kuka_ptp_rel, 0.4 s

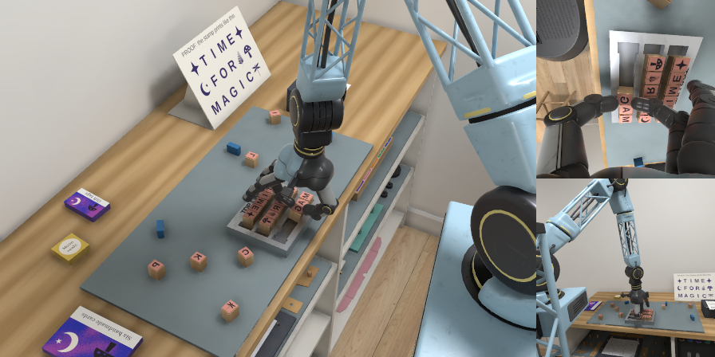R joints 39 43 2 130 19 1 -48, 463 -298 59, 10 -4 -99, 98 -14 11, 18, tips 0 -23 158, 30 106 170, 0 18 160, -30 106 170. Torso joints 663. Base. Camera 199 599 996, 26 -69 -67, -94 -35 0

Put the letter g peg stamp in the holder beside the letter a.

PTP_REL {A1 -8.65, A2 1.59, A3 -8.22, A4 -4.22, A5 0.29, A6 8.65, A7 2.75}
GRIP(3.1)
